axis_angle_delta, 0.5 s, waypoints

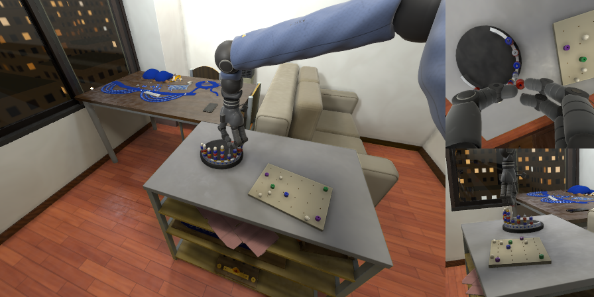R 790 31 146, 1 -1 -100, -74 -67 0, 7, tips 0 -15 159, 15 17 160, -15 11 158. Base. Camera 143 6 624, 78 7 -62, 9 -100 0

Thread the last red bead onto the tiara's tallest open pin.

position: 0.3 1.7 -0.5; rotation: 0.88 -0.48 -0.06 0.3; gripper: 0.0; thumb: 0.0 0.4 -0.2; index: 0.0 -0.5 -0.2; middle: 0.0 0.0 0.0
base: 0.0 0.0 0.0
